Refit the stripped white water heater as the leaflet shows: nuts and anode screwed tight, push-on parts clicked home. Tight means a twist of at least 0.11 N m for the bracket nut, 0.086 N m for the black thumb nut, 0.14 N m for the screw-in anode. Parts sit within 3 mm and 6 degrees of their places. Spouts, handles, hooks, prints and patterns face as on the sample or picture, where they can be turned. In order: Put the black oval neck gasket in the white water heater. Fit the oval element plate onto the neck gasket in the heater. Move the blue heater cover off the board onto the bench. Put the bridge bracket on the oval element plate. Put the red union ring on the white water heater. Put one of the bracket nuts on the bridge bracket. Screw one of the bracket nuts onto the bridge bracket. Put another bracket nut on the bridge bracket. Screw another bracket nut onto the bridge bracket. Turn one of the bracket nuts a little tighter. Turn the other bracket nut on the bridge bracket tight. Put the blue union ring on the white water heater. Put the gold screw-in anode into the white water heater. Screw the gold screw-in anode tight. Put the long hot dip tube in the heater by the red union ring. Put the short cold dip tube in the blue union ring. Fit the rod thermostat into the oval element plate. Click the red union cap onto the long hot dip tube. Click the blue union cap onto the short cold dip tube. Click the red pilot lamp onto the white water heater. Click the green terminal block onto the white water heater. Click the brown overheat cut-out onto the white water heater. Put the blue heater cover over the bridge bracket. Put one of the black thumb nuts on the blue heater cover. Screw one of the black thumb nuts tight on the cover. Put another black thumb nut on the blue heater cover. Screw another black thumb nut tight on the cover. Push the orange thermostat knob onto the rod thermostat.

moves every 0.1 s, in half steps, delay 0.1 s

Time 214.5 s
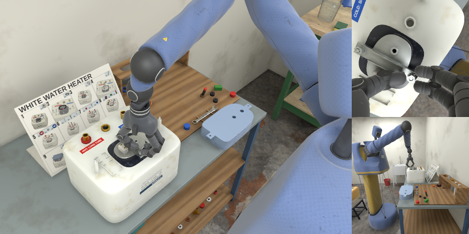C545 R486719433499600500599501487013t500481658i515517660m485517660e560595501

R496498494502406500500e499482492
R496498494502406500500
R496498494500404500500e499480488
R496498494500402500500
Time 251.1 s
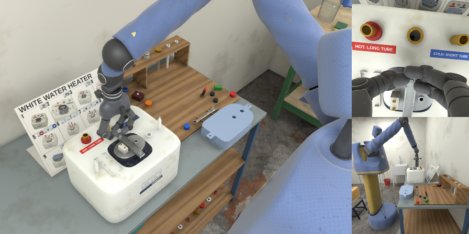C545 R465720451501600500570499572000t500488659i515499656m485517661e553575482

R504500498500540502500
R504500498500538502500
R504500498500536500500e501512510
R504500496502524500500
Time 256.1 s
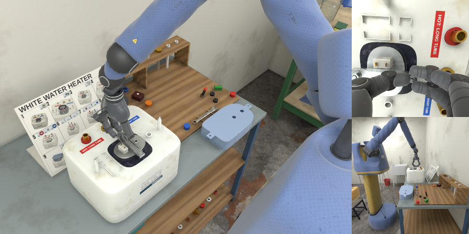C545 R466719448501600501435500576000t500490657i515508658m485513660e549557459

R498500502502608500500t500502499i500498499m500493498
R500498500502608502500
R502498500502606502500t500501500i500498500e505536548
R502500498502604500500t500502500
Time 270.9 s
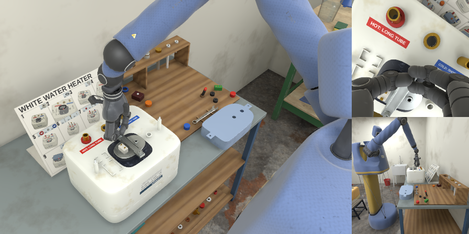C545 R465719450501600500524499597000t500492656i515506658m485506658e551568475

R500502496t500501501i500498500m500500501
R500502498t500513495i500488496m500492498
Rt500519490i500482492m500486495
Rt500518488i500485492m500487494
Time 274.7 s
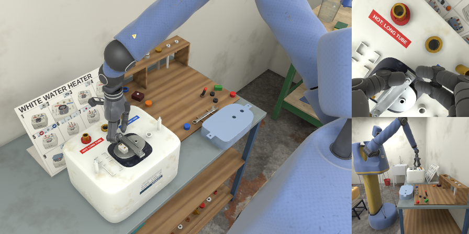C545 R465721452501600500514500599016t500480659i515518660m485519662e551569476

Rt500499500i500495500m500494499
hold
Ri500495500m500495500
Ri500495500m500495500
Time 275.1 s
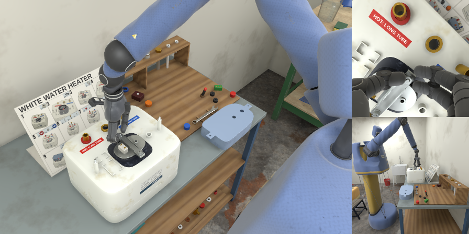C545 R465721452501600500514500599011t500480659i515514660m485513660e552569476

Rt500501500i500495500m500495500
Ri500495500m500495500
Rt500504498i500498498m500498498
Rt500511494i500495496m500494495
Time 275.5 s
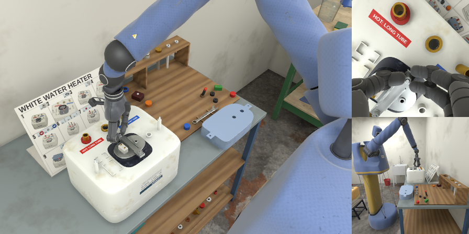C545 R465721452501600500514500599006t500480659i515509660m485509660e552569476

Rt500517490i500490493m500489492
Rm500488492
Rt500517489i500493496m500485491
R500498500
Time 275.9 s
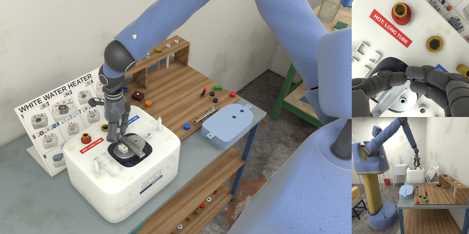C545 R465721451501600500514500599000t500483658i515500654m485511660e551569476

Rt500519488i500496499m500481489
hold
Rt500520488i500496499m500480489
R500500502500508500500
R500500502502522500500
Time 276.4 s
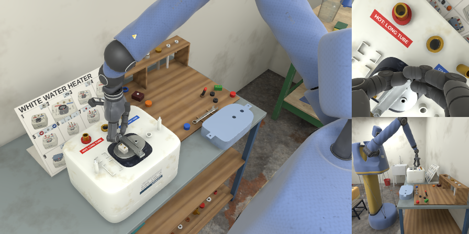C545 R465720451501600500515500599000t500483659i515497654m485511661e551569476

R500500504502534500500
R500500504500540500500
R500500504500540500500
R500500504502540500500
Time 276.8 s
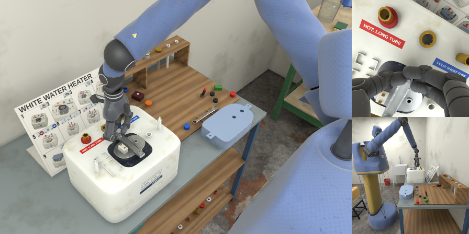C545 R465720451501600500539500592000t500484659i515497654m485511661e552571479

R500500504502540500500
R500500504502540500500e501514514
R500500504502540500500
R500500504502540500500
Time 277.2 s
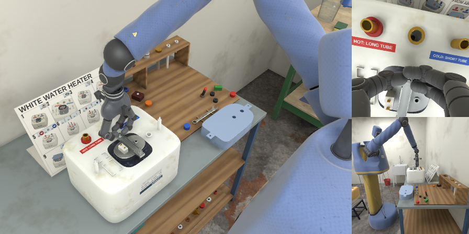C545 R466720452501600500563499577000t500484659i515497654m485511662e553574482

R500500504500540502500
R500500504502542502500
R500500502502542500500
R500500502502540500500e501514510
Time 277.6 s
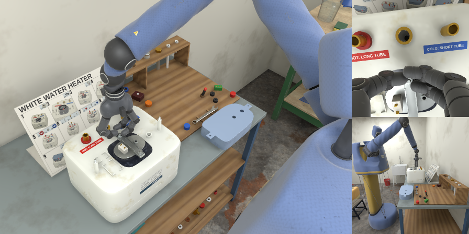C545 R466720452501600500585499552000t500484659i515497654m485511662e554578486

R500500502500532500500t500520487i500495498m500477487
R498500502500518500500
hold
R498502502
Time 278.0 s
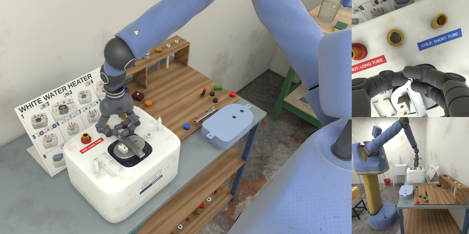C545 R466720452501600500592499539000t500485660i515497655m485512662e554579487

hold
R500498498500500500500
hold
Rt500521486i500494496m500476485
hold
R500498496
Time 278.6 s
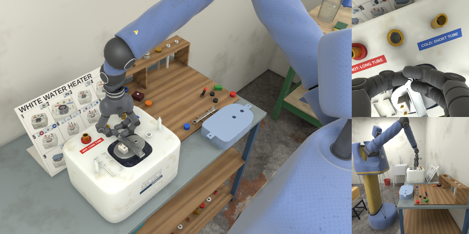C545 R466720452501600500592499540000t500485660i515497655m485512663e555579487

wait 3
Rt500516490i500496497m500481489
Rt500506497i500498499m500493497
Rt500499500i500501500m500501500
Rt500498500i500502500m500502500
Rt500496500i500503500m500504500
Rt500495500i500504500m500505500
Rt500496499i500515503m500507499
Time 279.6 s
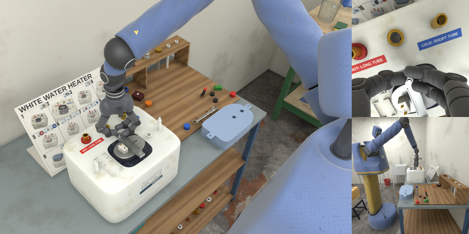C545 R466720452501600500592499539002t500482661i515499656m485514662e555579487

Rt500500498i500515503m500506498
Ri500513503
Ri500507502m500500499
Rm500498500
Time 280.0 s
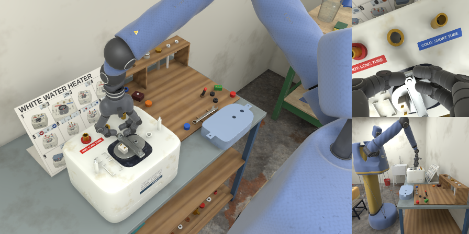C545 R466720452501600500592499539014t500481659i515515659m485520660e554579487

Rt500501500i500502501
hold
hold
R496496496500462500500
R492496495500426500500
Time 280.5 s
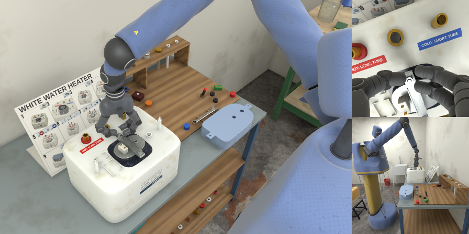C545 R466720452501600500591499542013t500482659i515517660m485518660e554579487

R492496493500410500500e486474467
R495500492500410500500e488472467
R497498492498408500500e490474469
R500498494498416500500e492478472
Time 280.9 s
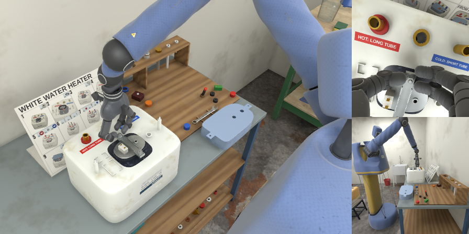C545 R465720451501600501545499589013t500482659i515517660m485518660e552573480

R502500496500448500500
R502500496500482500500t500504500i500496500m500495500
R500500498t500505500i500495500
Rm500495500
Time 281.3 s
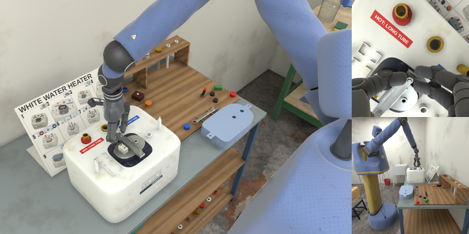C545 R465720451501600500514499599008t500484659i515514660m485514660e551569476

Rt500499500i500495500m500494500
Ri500495500
Ri500495500m500500499
R500500496t500504498i500499499m500497498
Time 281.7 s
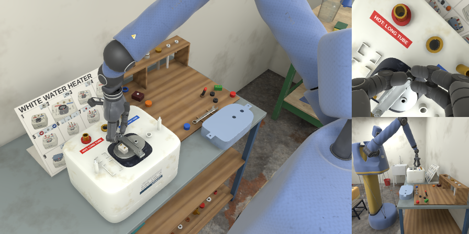C545 R465720451501600500515500599005t500483659i515508660m485511661e551569476

Rt500510495i500496497m500493496
Rt500508496i500498497m500494497
Rt500509495i500497498m500492496
Rt500509495i500498499m500491496
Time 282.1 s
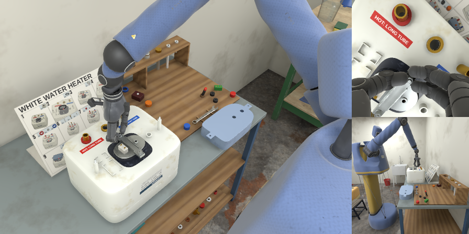C545 R465720451501600500515499599002t500484659i515505657m485512661e551569476

Rm500490496
Rt500510494i500498499m500490495
R500500498500502500500t500511494m500489495
R500500498500516500500i500498499m500488494
R500500500502532500500t500511493
R500500500502538500500
